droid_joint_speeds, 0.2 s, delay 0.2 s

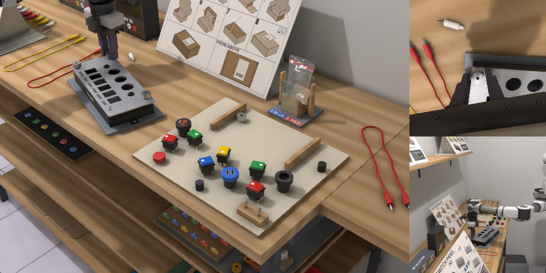R joints -70 94 90 90 86 90 162, 746 237 67, -1 0 -100, -3 -100 0, 28. Torso joints 633. Base. Camera -36 -823 736, 59 54 -60, 66 -75 -4

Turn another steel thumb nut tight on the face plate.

[0.01, 0.06, 0.06, 0.00, -0.04, -0.05, -2.16, 0.74, 0.000, 0.000, 0.000, 0.00]
